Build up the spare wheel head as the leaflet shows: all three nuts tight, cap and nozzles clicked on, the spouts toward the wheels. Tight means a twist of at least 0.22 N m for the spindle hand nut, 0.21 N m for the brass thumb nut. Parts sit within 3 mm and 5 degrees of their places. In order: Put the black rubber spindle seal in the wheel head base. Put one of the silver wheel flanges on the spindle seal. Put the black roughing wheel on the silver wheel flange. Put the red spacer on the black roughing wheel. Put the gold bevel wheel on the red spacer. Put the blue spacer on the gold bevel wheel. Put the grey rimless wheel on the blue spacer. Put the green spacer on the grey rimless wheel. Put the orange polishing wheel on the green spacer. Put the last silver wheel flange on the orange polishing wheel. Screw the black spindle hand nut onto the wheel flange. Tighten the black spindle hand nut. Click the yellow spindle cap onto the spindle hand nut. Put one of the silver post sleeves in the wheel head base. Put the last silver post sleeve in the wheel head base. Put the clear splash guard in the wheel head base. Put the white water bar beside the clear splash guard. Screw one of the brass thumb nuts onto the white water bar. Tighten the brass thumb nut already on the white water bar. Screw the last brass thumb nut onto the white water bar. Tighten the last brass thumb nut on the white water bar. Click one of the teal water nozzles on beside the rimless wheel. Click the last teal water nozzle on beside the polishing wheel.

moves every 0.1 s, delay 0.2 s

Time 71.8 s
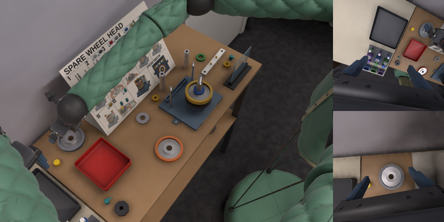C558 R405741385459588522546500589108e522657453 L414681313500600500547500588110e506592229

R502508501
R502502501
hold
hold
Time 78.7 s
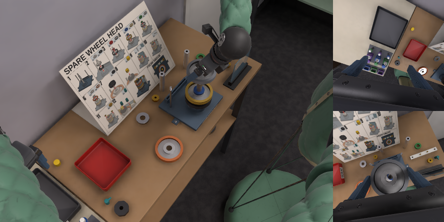C558 R522706422465588532568501573098e565626524 L415681313500600500547500588110e506592229

R501507500
R501510500
R502513500
R502516500e496511499
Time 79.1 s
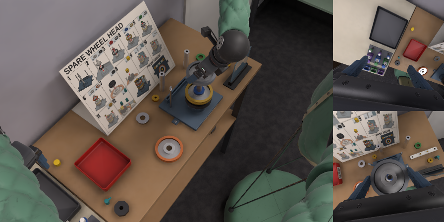C558 R522709422466588532568499573098e564627524 L414681313500600500547500588110e506592229

R502518500e496512499
R502519500e496516498
R502518500e497515500
R502518500e496513498
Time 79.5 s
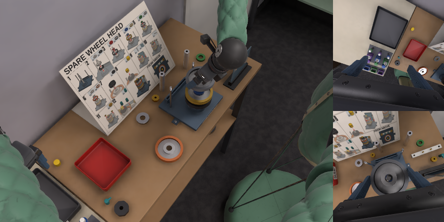C558 R522717422466588532568499573098e563632523 L415682313500600500547500588110e506592229

R502517500
R502515500
R502511500
R502507500
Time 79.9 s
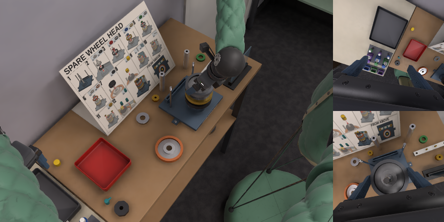C558 R522726422466588532568499573098e561638522 L414682313500600500547500588110e506592229

R501504501500500501514
hold
hold
R502499500
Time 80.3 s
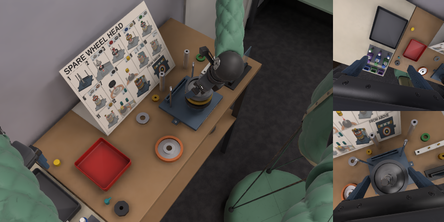C558 R522729423466588532568500573110e561641522 L414681313500600500547500588110e506592229

hold
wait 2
R504492498
R507485495e497490498
R511473491
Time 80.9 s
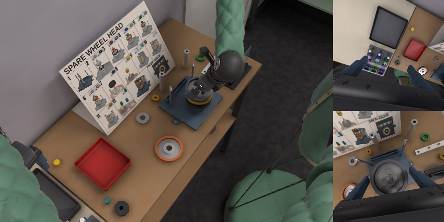C558 R522730422466588532568500573110e561641522 L414682313500600500547500588110e505592229

R514464488500501500500
R516462493499503499500e501481500
R515465502498505498493e508482504
R513472517497510497500e520487516
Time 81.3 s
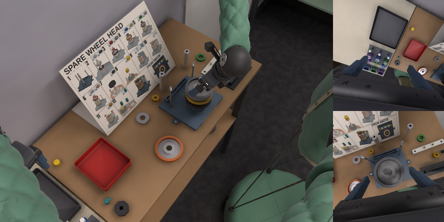C558 R526719419466588532568500573110e560636521 L414681313500600500547500588110e506592229

R509479530496515497486e530494525
R506488541495519496500e539501531
R504494548494520496494e546505533
R503497548493520496500e549507533
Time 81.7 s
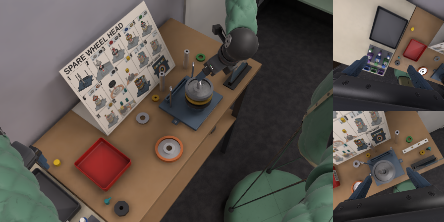C558 R531707425474591533578500562096e568629527 L414681313500600500547500588110e505592230

R502498544494519497494e543508526
R502504540494518498500e540511523
R502509535494517498494
R502517533494518498500
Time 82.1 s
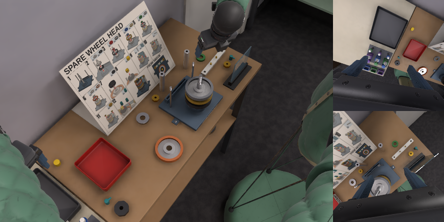C558 R531706445489595530593500537084e589631542 L415681313500600500547500588110e506593229

R502526533493520499492
R501535534492522500500
R501541534491523501491e532527511
R501545533491524501500e530527509
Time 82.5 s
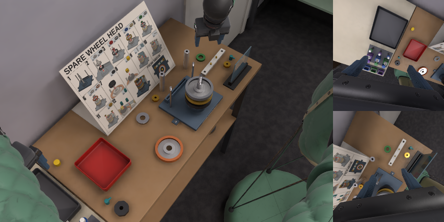C558 R532713460498598522600499510070e605638549 L414682313500600500547500588110e505592229

R501548533491525502495e530530507
R501546529492522503500e525527504
R500541524494518503500
R500534517496513502500
